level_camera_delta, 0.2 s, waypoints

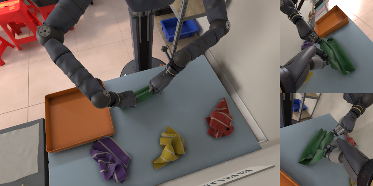R -81 747 321, 0 100 0, 87 0 50, 0, tips 17 55 122, 23 70 125, 6 63 124, -10 43 56, -22 42 51. L 63 747 403, -1 100 0, 87 1 50, 0, tips 14 -50 123, 24 -60 125, 6 -63 125, -10 -43 56, -22 -42 51. Base. Camera 847, -3 89 45, 100 3 0

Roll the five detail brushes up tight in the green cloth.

R495493509500500500500t499505497i501499500m500495498r501500500l500500500 L495493509500500500500t503488495i499506498m500506498r500500500l501500500 B500500500
